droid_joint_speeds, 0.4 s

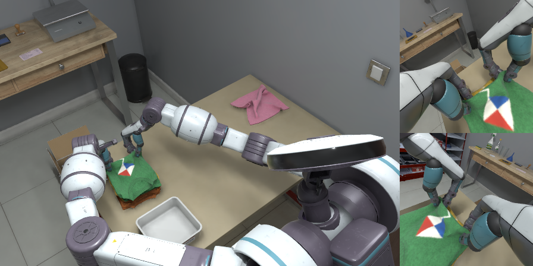R joints 89 4 -43 59 46 -73 15, 933 104 112, -18 17 -97, 91 41 -9, 2, tips 25 43 153, 28 69 155, 6 64 154. L joints 111 38 -91 65 89 -52 14, 947 226 114, -15 -12 -98, -95 28 11, 2, tips 16 -40 153, 33 -60 154, 6 -65 156. Torso joints 438. Base. Camera -140 536 1307, 57 -42 -70, -63 -77 -5

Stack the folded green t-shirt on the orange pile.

[0.02, 0.00, -0.03, -0.06, 0.02, 0.06, -0.03, 0.69, -0.011, -0.106, 0.025, 0.004, 0.095, 0.019, -0.003, 0.071, 0.009, -0.02, -0.01, 0.02, -0.04, -0.01, 0.05, -0.03, 0.70, -0.005, 0.101, 0.023, 0.002, -0.107, 0.019, -0.001, -0.075, 0.008, 0.001, 0.000, 0.000, 0.000]
